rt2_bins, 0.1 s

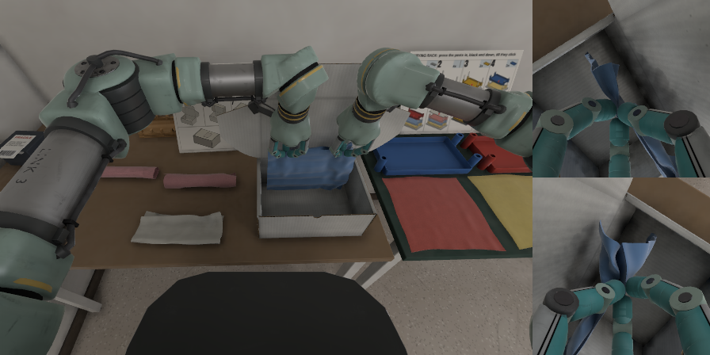R 544 -199 209, 29 0 -96, -96 -2 -29, 4, tips 0 -5 145, 10 7 147, -10 7 147. L 540 -52 211, 29 1 -96, 96 3 29, 4, tips 0 5 145, 10 -8 147, -10 -8 147. Base. Head 0 50. Camera 104 -2 625, 64 0 -77, 0 -100 0

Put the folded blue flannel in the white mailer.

0 129 128 122 128 127 128 255 128 128 128 128 128 128 128 128 128 129 129 122 128 127 128 254 128 128 128 128 128 128 128 128 128 128 128 128 128 128
